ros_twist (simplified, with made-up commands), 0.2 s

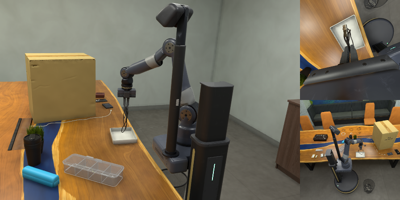R 367 285 962, 1 1 -100, -20 -98 -1, 6. Camera -1131 674 1491, 90 -33 -29, -33 -94 6

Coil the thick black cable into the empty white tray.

twist: {linear: {x: -0.038, y: -0.050, z: -0.009}, angular: {x: -0.03, y: 0.00, z: 0.26}}
gripper: {position: 0.000}
